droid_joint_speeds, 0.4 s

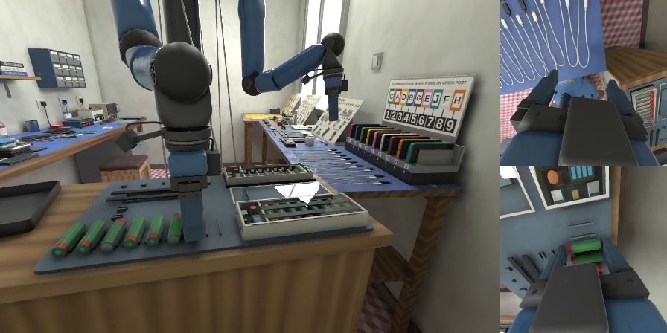R joints -1 28 59 0 -86 -71, 595 -208 895, 0 0 -100, 95 -31 0, 71. L joints 26 -6 123 0 -109 15, 379 360 1007, 13 6 -99, 65 -76 4, 94. Torso joints 816. Base. Camera 926 -296 1102, -81 48 -33, 51 86 1

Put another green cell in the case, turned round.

[0.00, 0.00, 0.00, 0.00, 0.00, 0.00, 0.47, 0.00, 0.00, 0.00, 0.00, 0.00, 0.00, 0.00, 0.000, 0.000, 0.000, 0.000]
